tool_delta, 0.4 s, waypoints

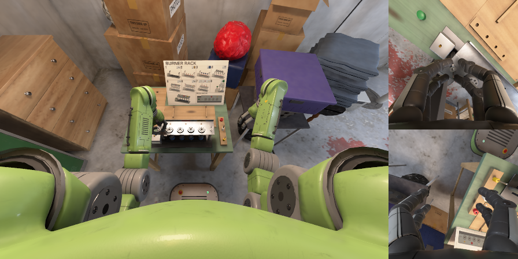R 325 643 392, 0 100 0, -94 0 -35, 98, tips 18 -57 147, 18 56 147, -18 56 147, -18 -57 147. L -194 631 339, 0 100 0, 77 0 64, 8, tips 19 16 146, 18 -9 146, -18 -16 147, -18 8 146. Base. Head 0 62. Camera 786, 0 88 47, 100 0 0

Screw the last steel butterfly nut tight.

R500500500500500500501t500500500i500500500m500500500r500500500 L500499500500500530492t500500500i500512495m500500500r500488495 B500500500
